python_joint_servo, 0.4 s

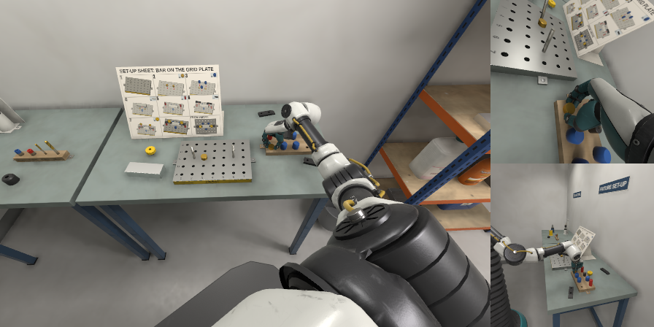R joints 22 42 67 62 -66 -42, 498 -504 37, 0 0 -100, 92 39 0, 18, tips 15 31 124, 24 64 125, 6 63 125, -10 40 63, -21 39 57. Torso joints 441. Base. Head -35 50. Camera 55 -51 679, 52 -37 -77, -58 -81 0
arm.servo_j([0.388, 0.735, 1.178, 1.088, -1.150, -0.731])
arm.gripper.move(0.018)
arm.move_thumb(0.015, 0.031, 0.124)
arm.move_index(0.024, 0.064, 0.125)
arm.move_middle(0.006, 0.063, 0.125)
arm.move_ring(-0.010, 0.040, 0.063)
arm.move_little(-0.021, 0.039, 0.057)
torso.move(0.441)
base.move(0.000, 0.000, 0.000)
head.move(-0.619, 0.879)

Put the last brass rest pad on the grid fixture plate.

arm.servo_j([0.369, 0.733, 1.468, 0.971, -1.268, -0.427])
arm.gripper.move(0.003)
arm.move_thumb(0.017, 0.049, 0.118)
arm.move_index(0.022, 0.053, 0.122)
arm.move_middle(0.006, 0.054, 0.122)
arm.move_ring(-0.010, 0.040, 0.059)
arm.move_little(-0.021, 0.040, 0.053)
